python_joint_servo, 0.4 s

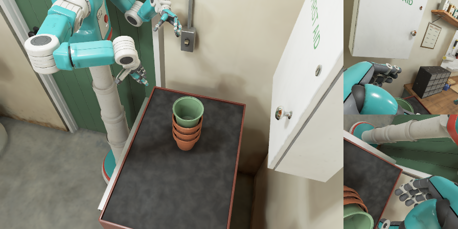R joints -19 100 19 110 -64 73 55, 289 -277 381, 58 -5 -81, -59 66 -47, 34, tips 10 9 82, 14 53 83, 3 53 83, -8 53 80, -19 55 72. L joints 34 3 -28 110 52 -59 55, 335 -102 457, -19 -94 -28, -96 24 -14, 63, tips 10 8 81, 14 -69 82, 3 -70 83, -8 -70 80, -19 -69 68. Torso joints 718. Camera 470 -858 1015, -9 59 -80, 99 15 0
right.servo_j([-0.340, 1.742, 0.332, 1.911, -1.123, 1.266, 0.954])
right.gripper.move(0.034)
right.move_thumb(0.010, 0.009, 0.082)
right.move_index(0.014, 0.053, 0.083)
right.move_middle(0.003, 0.053, 0.083)
right.move_ring(-0.008, 0.053, 0.080)
right.move_little(-0.019, 0.055, 0.072)
left.servo_j([0.594, 0.047, -0.484, 1.927, 0.914, -1.024, 0.965])
left.gripper.move(0.063)
left.move_thumb(0.010, 0.008, 0.081)
left.move_index(0.014, -0.069, 0.082)
left.move_middle(0.003, -0.070, 0.083)
left.move_ring(-0.008, -0.070, 0.080)
left.move_little(-0.019, -0.069, 0.068)
torso.move(0.718)

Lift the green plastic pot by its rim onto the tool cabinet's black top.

right.servo_j([-0.407, 1.585, 0.330, 1.805, -0.914, 1.048, 0.994])
left.servo_j([0.594, 0.048, -0.483, 1.927, 0.916, -1.024, 0.965])
